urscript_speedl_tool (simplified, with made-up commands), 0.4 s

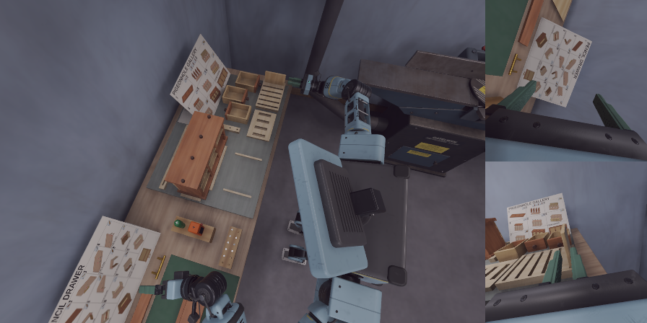R 245 1094 957, -96 0 28, 28 0 96, 17. L -297 839 -89, -89 46 -3, -46 -89 -2, 110. Base. Camera 1182, -3 92 38, 100 3 0

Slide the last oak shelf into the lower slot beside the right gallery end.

right: speedl(in_tool([-0.033, 0.002, 0.107, 0.00, 0.00, 0.00]), a=5)
right: rq_move(215)
left: speedl(in_tool([0.000, 0.000, 0.000, 0.00, 0.00, 0.00]), a=5)
left: rq_move(0)
set_base([0.000, 0.000, 0.000])
